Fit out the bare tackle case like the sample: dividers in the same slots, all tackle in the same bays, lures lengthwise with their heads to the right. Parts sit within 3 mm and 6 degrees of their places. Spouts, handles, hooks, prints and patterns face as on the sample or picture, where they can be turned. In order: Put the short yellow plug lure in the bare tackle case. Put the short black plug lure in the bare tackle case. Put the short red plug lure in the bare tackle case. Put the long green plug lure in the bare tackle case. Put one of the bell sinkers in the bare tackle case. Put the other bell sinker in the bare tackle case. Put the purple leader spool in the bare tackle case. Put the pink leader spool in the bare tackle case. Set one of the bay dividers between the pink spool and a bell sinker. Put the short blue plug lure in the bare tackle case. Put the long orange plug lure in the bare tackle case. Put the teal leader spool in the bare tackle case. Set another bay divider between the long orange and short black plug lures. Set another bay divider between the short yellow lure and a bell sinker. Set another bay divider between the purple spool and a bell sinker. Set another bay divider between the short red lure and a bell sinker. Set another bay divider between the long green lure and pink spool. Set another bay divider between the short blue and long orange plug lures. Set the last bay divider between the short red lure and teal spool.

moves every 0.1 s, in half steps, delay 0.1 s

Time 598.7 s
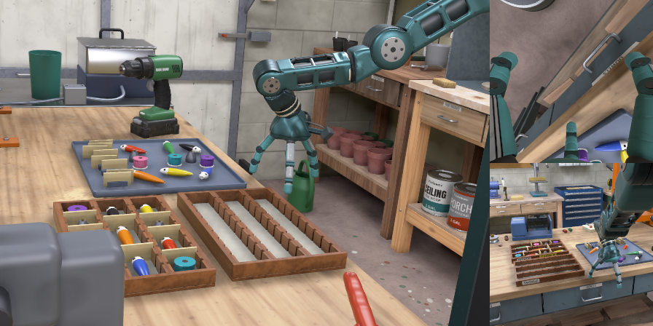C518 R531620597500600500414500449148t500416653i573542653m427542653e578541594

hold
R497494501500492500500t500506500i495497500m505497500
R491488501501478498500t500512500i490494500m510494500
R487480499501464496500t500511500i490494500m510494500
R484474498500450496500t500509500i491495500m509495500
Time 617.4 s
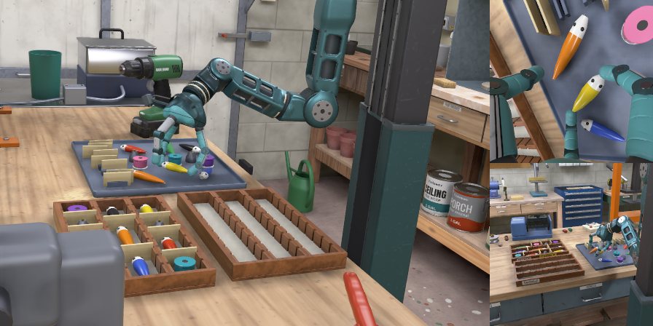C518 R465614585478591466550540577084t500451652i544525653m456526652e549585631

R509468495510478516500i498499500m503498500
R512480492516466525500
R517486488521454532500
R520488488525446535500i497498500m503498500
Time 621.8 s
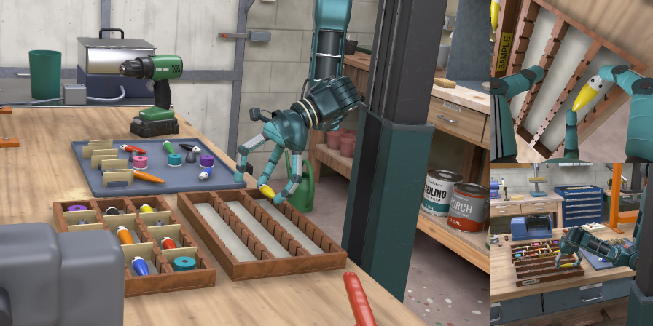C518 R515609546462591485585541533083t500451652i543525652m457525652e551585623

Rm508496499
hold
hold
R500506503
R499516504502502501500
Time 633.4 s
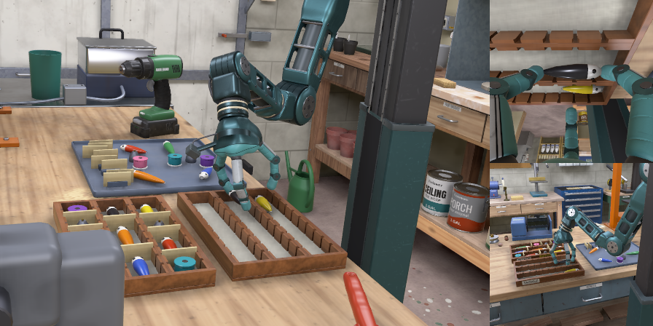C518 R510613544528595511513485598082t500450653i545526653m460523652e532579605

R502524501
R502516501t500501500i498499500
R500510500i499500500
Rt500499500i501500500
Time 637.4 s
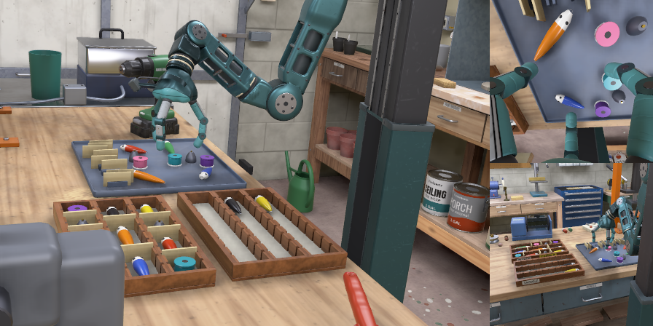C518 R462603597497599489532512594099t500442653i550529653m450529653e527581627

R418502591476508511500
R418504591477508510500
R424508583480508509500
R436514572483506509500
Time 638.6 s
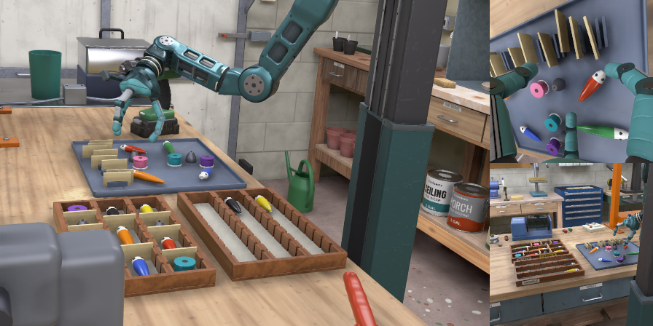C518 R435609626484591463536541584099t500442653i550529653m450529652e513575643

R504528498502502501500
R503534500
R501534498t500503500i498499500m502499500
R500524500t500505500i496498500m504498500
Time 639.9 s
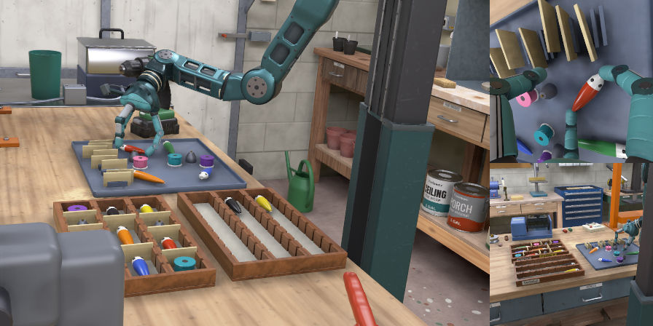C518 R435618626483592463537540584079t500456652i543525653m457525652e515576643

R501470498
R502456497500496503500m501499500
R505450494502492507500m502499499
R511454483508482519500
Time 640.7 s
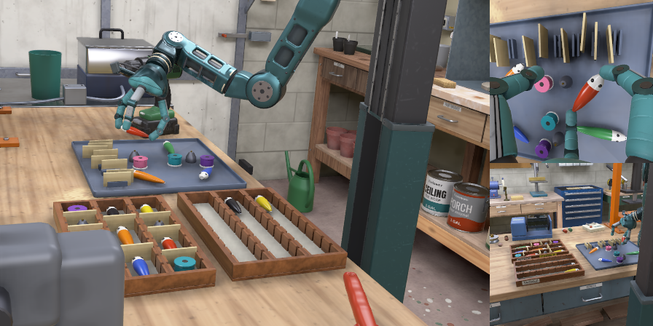C518 R439604620471590468508536593084t500451652i544525653m456526652e519578639

R534496450531446548500i497498500
R536496452532446546500
R536498452534448544500
R536500452534446544500
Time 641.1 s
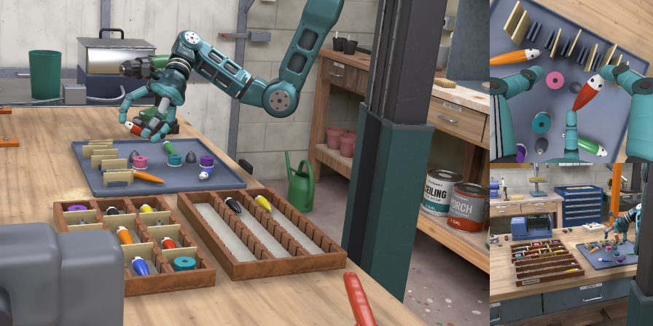C518 R446603609451583473462507592084t500451652i544525653m456525652e528582634

R537500453533446542500i497498499
R538500451535446540500
R538502451536444541500m504498499
R541502451537444540500i497498500m504498500
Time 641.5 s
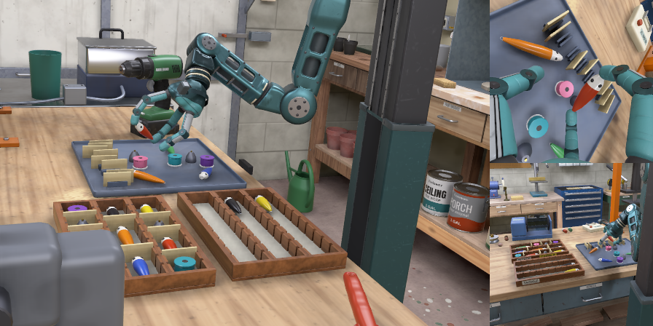C518 R454602598437571470432468566084t500451652i544525652m456525652e538584631

R543500452537444537500
R544500451535442536500i496498500
R545500449535440536500
R548500449537440534500
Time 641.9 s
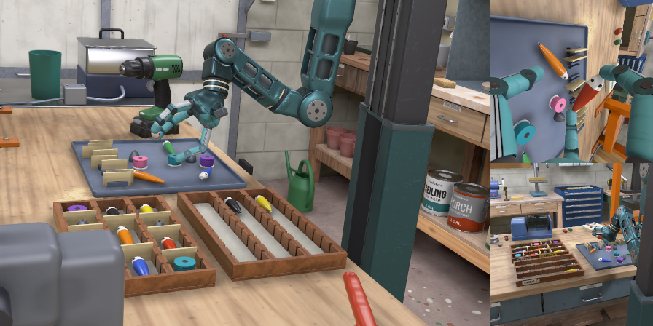C518 R463602587432561460428434521084t500451652i544525652m456525653e546585630

R548500449537440534500m504498500
R549500447535440533500
R551500446536440531500i495497500
R552500444536440531500m505497499
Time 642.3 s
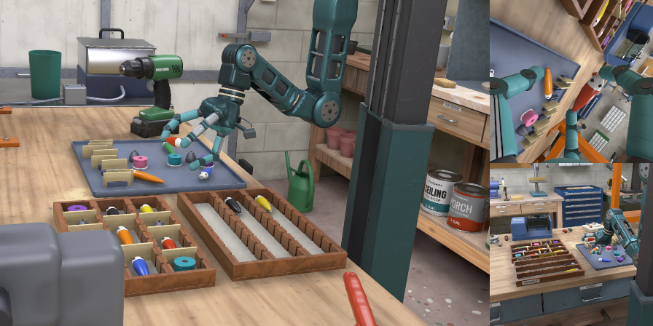C518 R474602575438557446450418470084t500451652i544525652m456525653e551585632

R552498441536438531500
R553498440538438530500
R552500437538440530500
R552500437538442530500
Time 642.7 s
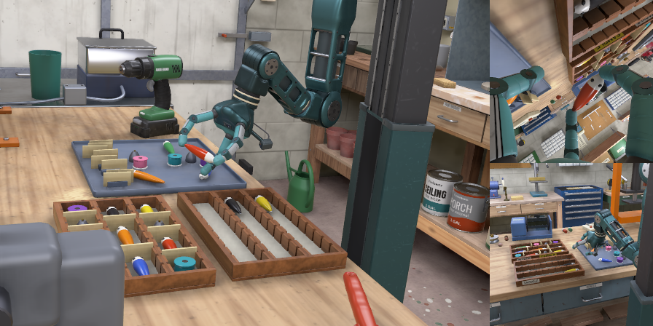C518 R486602562452561437493426434083t500451652i544525653m457525652e551585631

R552498437540442529500
R551498439542442531500
R548498439542442531500
R547498440542444531500
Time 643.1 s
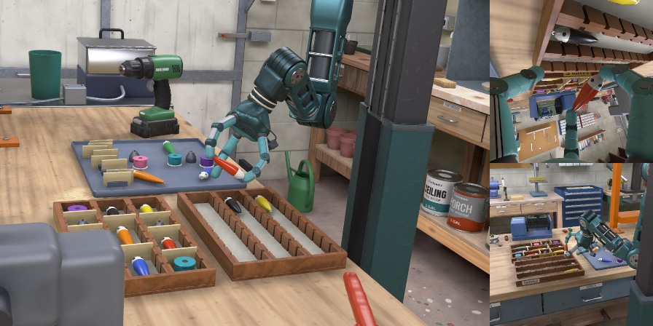C518 R498602549465571439541453422083t500451652i544525653m457525652e548585623

R549498442544444532500m505497500
R547498443544444532500i494497500
R545500446544444532500
R544502448543444529500
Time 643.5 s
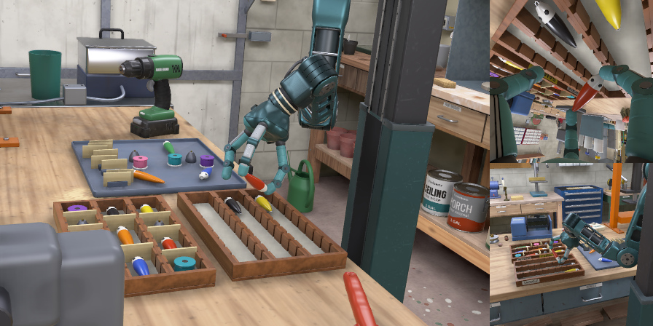C518 R509602536470582451578492438083t500451652i544525653m457525652e548583612

R543502449543444529500
R544504451543442529500i494497499
R544506451546442526500
R540510455543446524500
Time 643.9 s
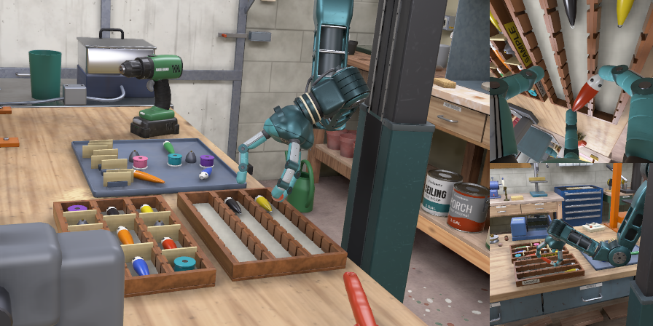C518 R518603525468589467594526480083t500451652i543525653m456525653e552580602

R537516460539450521500
R530522468532458515500
R520528478521472509500
R511524489512484504500
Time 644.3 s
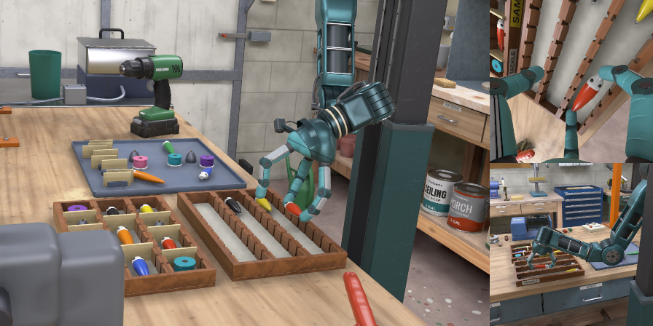C518 R526606516463591482588540526083t500451652i543525652m456525653e555577595

hold
R500502500m506496499
R499500502500500500500
hold
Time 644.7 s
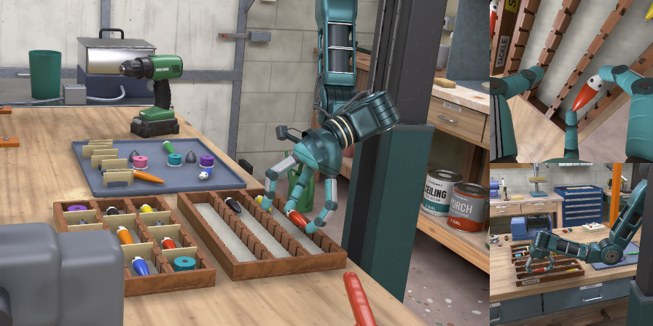C518 R528610515463591485585540534083t500451652i543525652m456525652e556576594

hold
hold
R500508500500502500500
R499516502500504500500
R500522500
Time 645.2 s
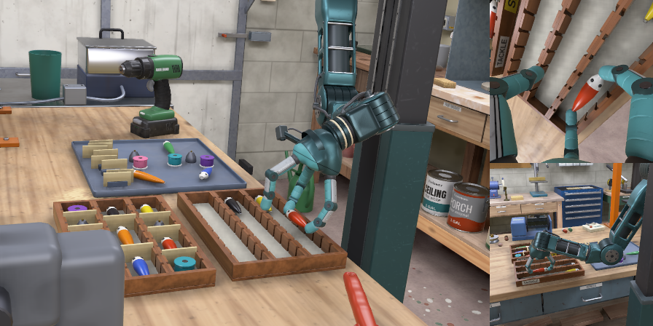C518 R528610515462591485585540534083t500451652i543525652m457525652e556576594

R500526500
R500524500
R500516500t500497501i497498500m504498500
R502510501t500494500i500500499m501500500
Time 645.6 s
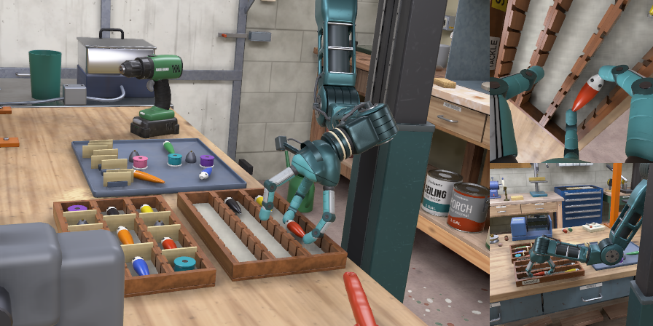C518 R528615515462591486585541533083t500451652i543525652m457525652e556577594

Ri501500500m499500500
R500502500i501501500m499501500
Ri501501500m498501500
Ri501501500m498501500
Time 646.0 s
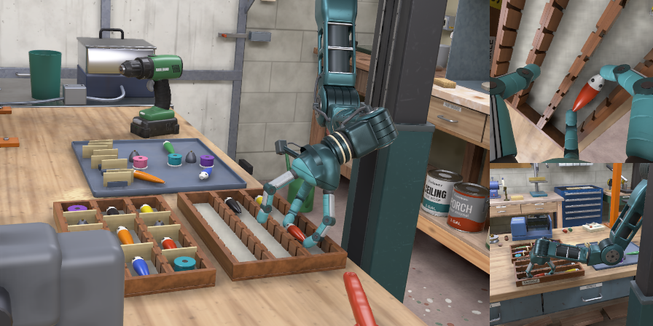C518 R528617515462591485585541533089t500445652i545526652m456526652e556577595

R500498500i502501500m497502500
Ri502501500
Ri502501500
R500496500
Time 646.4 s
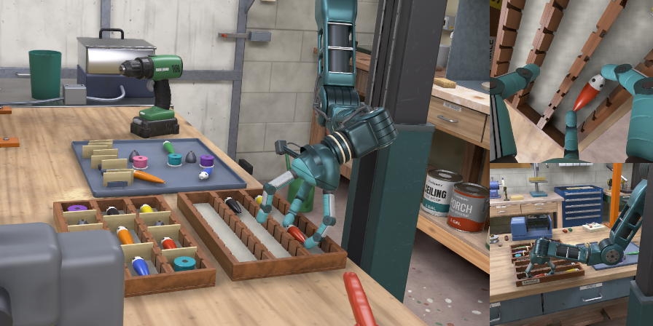C518 R528617515462591485585541533092t500445652i546527652m453527652e556577595

R499478502
R498456503
R491448511498502499500
R483452525498504499500t500498500i502501500m498501500
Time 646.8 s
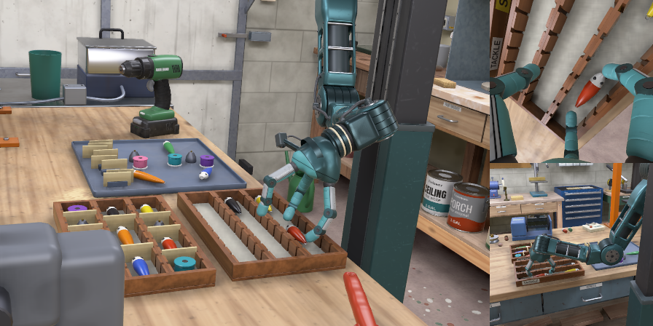C518 R527612515462591485585541533094t500445652i548527652m452527652e556576594

R463464553497510498500t500492500i507504500m493504500
R444476578494514495500t500487500i512507500m488507500
R431488593492516494500t500484500i515508500m485508500
R428496601492518494500t500488500i512507500m488507500
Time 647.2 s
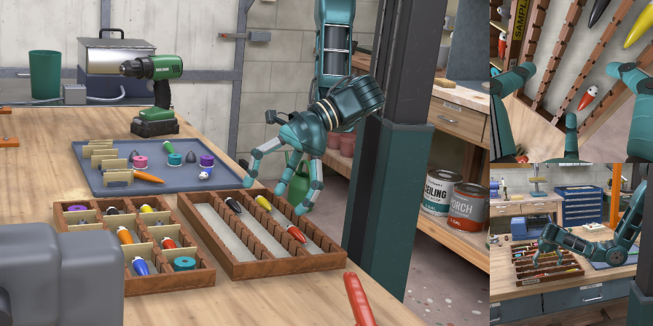C518 R522604523463592485588540527103t500440652i552530653m448530653e553580602

R425498604492520494500t500492500
R427500603492520494500
R427500603492520494500
R425500604493520492500
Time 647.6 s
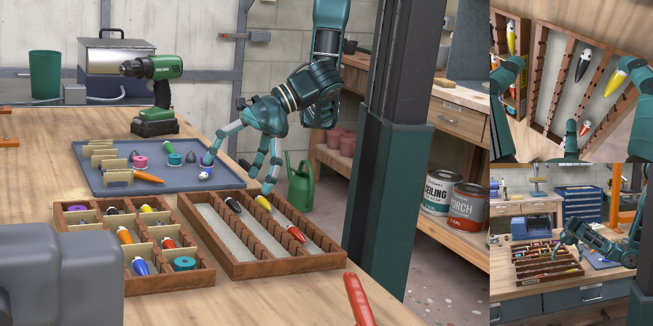C518 R504603548467593483593535511134t500424652i565538653m435538653e549584619

R427500603493520492500
R427500603494520495500
R427500603494520495500
R427500603493520492500
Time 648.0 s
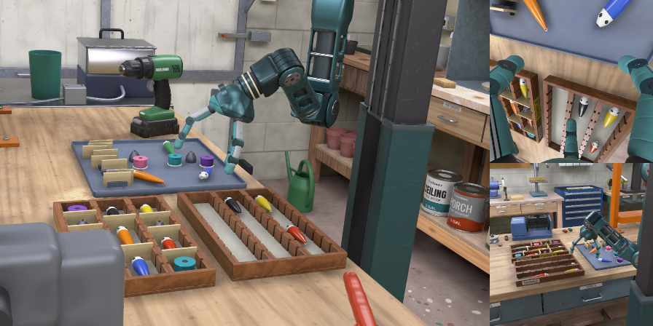C518 R487603571470594483595529495135t500424652i565538653m434538653e551585631

R424500603493520492500
R424500603495520493500
R424500603495520493500
R424500603495520493500
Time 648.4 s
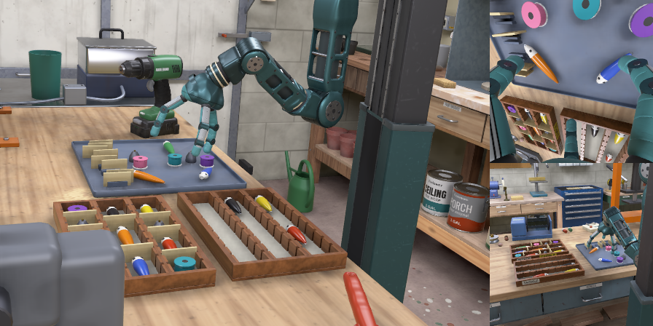C518 R471603594474595481595522479135t500424652i565538653m434538653e552585632

R430502595497518495500
R437502586497516495500
R453508565498512496500
R469512542498508499500
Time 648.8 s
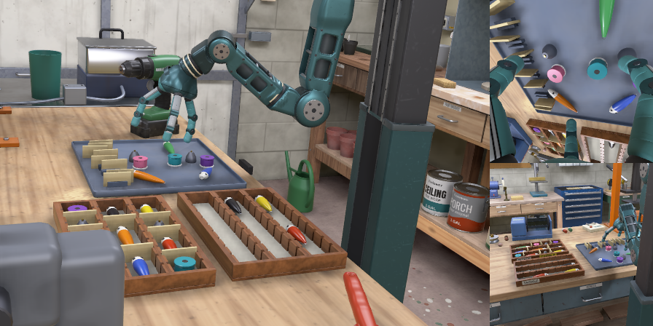C518 R456603615476595480593516466135t500424652i565538653m434538653e543585630

R487508520500506500500
hold
R500500500
hold
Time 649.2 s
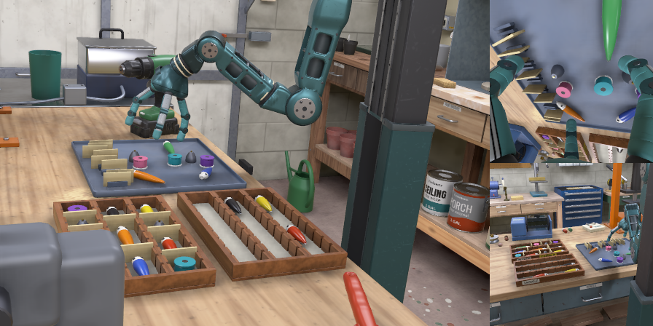C518 R452605621476595481591515462135t500424652i565538653m434538653e540584630

R500504500
R501518498
R501534496500498500500
R501538496
